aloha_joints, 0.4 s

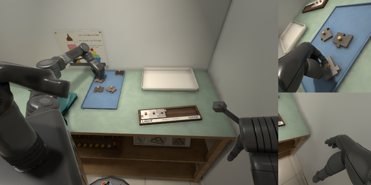R joints 92 48 -58 102 -116 95 -134, 544 -232 236, 0 0 -100, 100 0 0, 96, tips 15 -12 123, 21 106 124, 4 106 125, -13 107 122, -28 104 102. L joints 66 83 -66 46 128 -91 -102, 356 648 36, 0 0 -100, -47 88 0, 2, tips 15 -33 125, 16 -56 126, 7 -43 71, -10 -40 63, -21 -39 57. Torso joints 233. Base. Camera 165 -251 693, 37 63 -69, 85 -53 -3
[1.144, 1.443, -1.146, 0.798, 2.226, -1.582, -1.776, 0.02, 0.015, -0.033, 0.125, 0.016, -0.056, 0.126, 0.007, -0.043, 0.071, -0.010, -0.040, 0.063, -0.021, -0.039, 0.057, 1.603, 0.832, -1.017, 1.788, -2.017, 1.656, -2.337, 1.00, 0.015, -0.012, 0.123, 0.021, 0.106, 0.124, 0.004, 0.106, 0.125, -0.013, 0.107, 0.122, -0.028, 0.104, 0.102, 0.233, 0.000, 0.000, 0.000]

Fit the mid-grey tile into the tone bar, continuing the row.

[1.152, 1.445, -1.141, 0.800, 2.219, -1.590, -1.769, 0.00, 0.016, -0.040, 0.123, 0.017, -0.049, 0.124, 0.007, -0.043, 0.067, -0.010, -0.041, 0.059, -0.021, -0.040, 0.054, 1.603, 0.832, -1.016, 1.788, -2.017, 1.656, -2.337, 1.00, 0.015, -0.012, 0.123, 0.021, 0.106, 0.124, 0.004, 0.106, 0.125, -0.013, 0.107, 0.122, -0.028, 0.104, 0.102, 0.233, 0.000, 0.000, 0.000]
